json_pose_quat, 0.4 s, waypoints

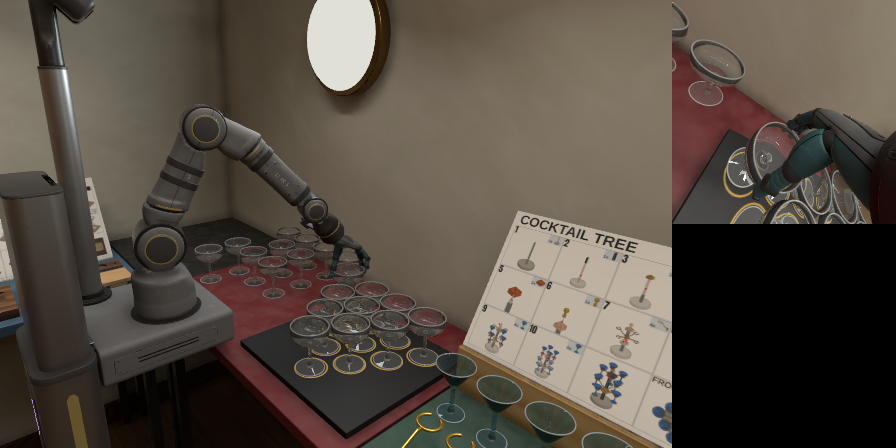R 501 -117 956, 0 0 -100, 96 -28 0, 76, tips 12 -7 104, 19 82 105, 3 82 105. Base. Camera -242 -945 1447, 61 73 -31, 77 -64 2
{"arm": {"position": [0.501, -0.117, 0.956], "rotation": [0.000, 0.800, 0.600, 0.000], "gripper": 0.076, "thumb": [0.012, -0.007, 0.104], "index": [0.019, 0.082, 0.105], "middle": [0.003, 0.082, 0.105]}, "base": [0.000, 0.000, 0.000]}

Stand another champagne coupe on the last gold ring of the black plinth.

{"arm": {"position": [0.498, -0.123, 0.946], "rotation": [0.000, 0.799, 0.601, -0.007], "gripper": 0.062, "thumb": [0.014, 0.030, 0.105], "index": [0.017, 0.057, 0.105], "middle": [0.004, 0.068, 0.104]}}
